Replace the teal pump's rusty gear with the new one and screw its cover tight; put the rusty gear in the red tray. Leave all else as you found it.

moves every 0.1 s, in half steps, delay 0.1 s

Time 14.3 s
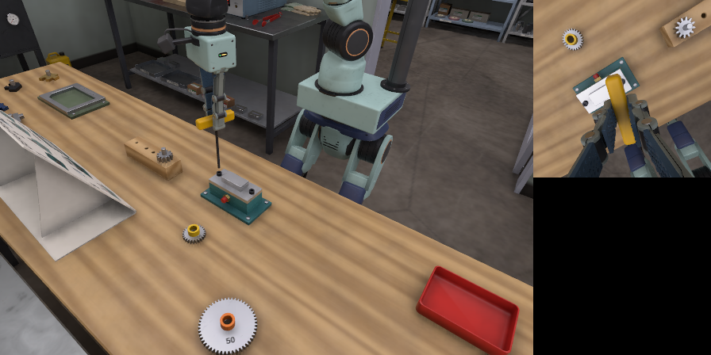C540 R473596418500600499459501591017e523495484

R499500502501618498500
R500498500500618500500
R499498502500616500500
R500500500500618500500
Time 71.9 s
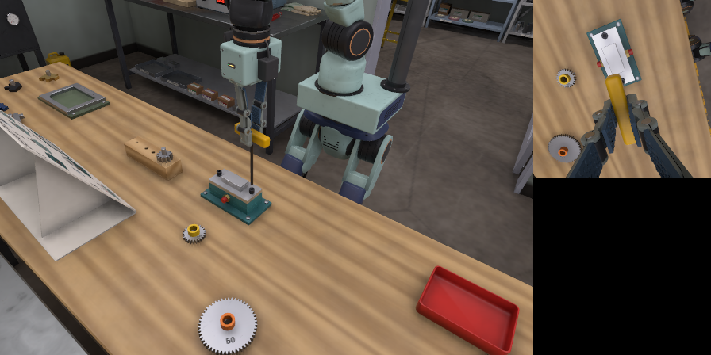C540 R493596403500600499567500574017e525495479

R499524504
R500520503500496500500
R500512500500474500500
R498504499502444501500
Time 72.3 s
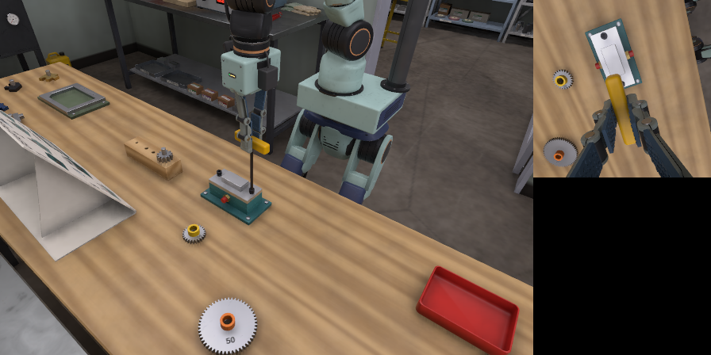C540 R493600403500600499561501579017e524496478

R500504497502414501500
R500504497500394500500e473510509
R501504498500382500500
R501504498501380498500
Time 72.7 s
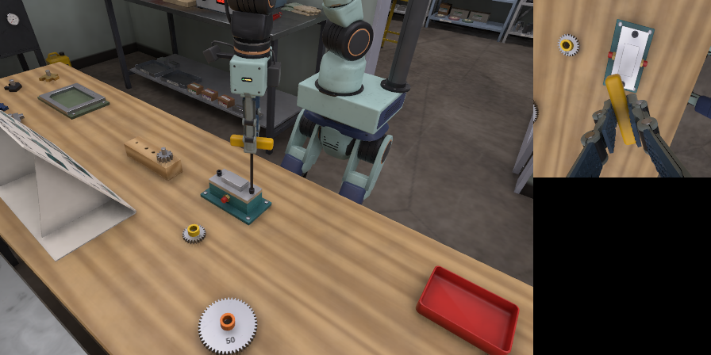C540 R493600403499600500490500599017e520497480

R501504498501382498500
R501504498501380498500e463514514
R502504501498380499500
R502504501500380497500
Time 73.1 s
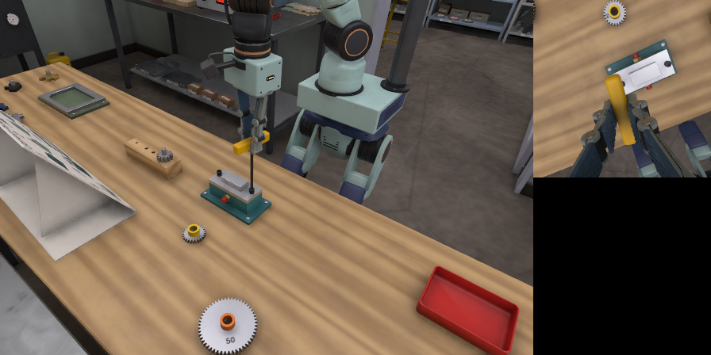C540 R493600402499600500423499564017e516499481

R503504500501382498500e459520513
R503504500501380498500
R502504501501382498500
R502504501500382500500e455530515
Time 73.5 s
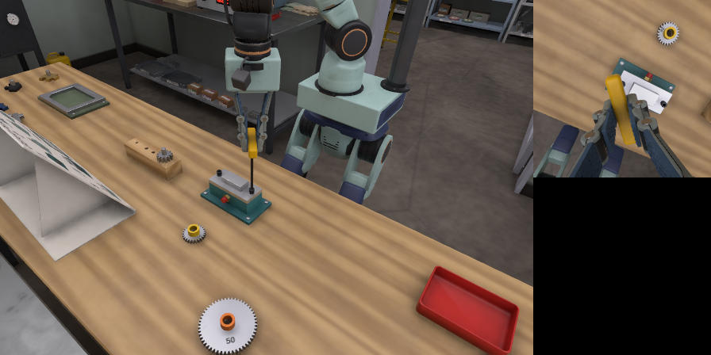C540 R493600402499600500405499470017e506504485

R502504501500382500500
R500504503501380498500
R500504503501382498500e449538513
R500504503501380498500
